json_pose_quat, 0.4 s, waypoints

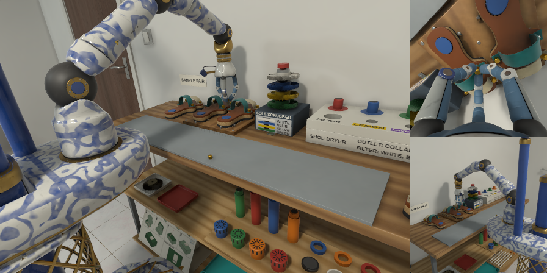R 634 -22 104, -1 0 -100, 89 45 -1, 10, tips 0 -13 147, 9 6 145, -13 8 147. Base. Camera -159 -640 370, 66 64 -40, 66 -74 -10
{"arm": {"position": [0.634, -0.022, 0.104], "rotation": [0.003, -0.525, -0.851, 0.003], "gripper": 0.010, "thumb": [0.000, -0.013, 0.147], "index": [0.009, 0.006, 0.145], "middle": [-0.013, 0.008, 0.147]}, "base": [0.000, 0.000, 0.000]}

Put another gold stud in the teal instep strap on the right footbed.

{"arm": {"position": [0.656, -0.020, 0.080], "rotation": [0.000, -0.503, -0.864, 0.000], "gripper": 0.000, "thumb": [0.000, -0.010, 0.146], "index": [0.009, 0.005, 0.145], "middle": [-0.011, 0.004, 0.145]}}
